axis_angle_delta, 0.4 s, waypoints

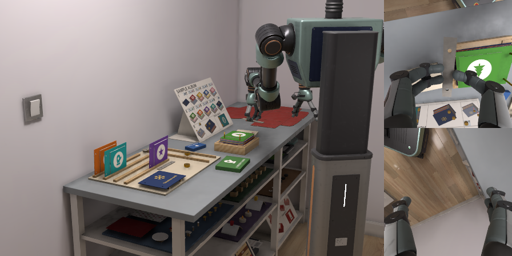R 614 -121 118, -3 -8 -100, 91 41 -6, 126, tips 0 -81 142, 12 80 143, -12 80 143. L 557 171 121, 0 0 -100, -69 72 0, 14, tips 0 16 130, 12 -15 131, -12 -15 131. Base. Camera -1787 769 741, 96 -12 -26, -12 -99 0

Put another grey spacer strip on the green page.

right position: 0.1 0.0 -0.1; rotation: -1.00 -0.06 -0.01 0.1; thumb: 0.0 0.0 0.1; index: 0.0 0.0 0.0; middle: 0.0 0.0 0.0
left position: 0.1 0.1 -0.1; gripper: 0.0; thumb: 0.0 -0.3 -0.2; index: 0.0 0.2 -0.1; middle: 0.0 0.2 -0.1
base: -0.6 -0.1 1.3
